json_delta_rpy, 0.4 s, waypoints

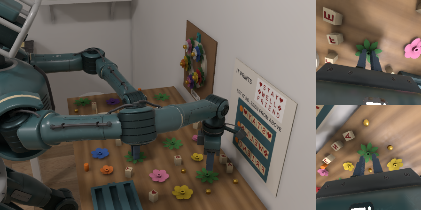R 572 -327 54, 0 0 -100, -56 -83 0, 22. L 396 -133 15, 0 0 -100, -9 -100 0, 13. Base. Camera 28 -1060 753, 39 79 -48, 90 -43 1

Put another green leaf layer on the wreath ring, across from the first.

{"right": {"position": {"x": 0.1, "y": -0.1, "z": -0.1}}, "left": {"position": {"x": -1.2, "y": 1.9, "z": 26.1}, "grip": 0.09}, "base": {"forward": -0.1, "left": 0.1, "turn_left": 0.0}}
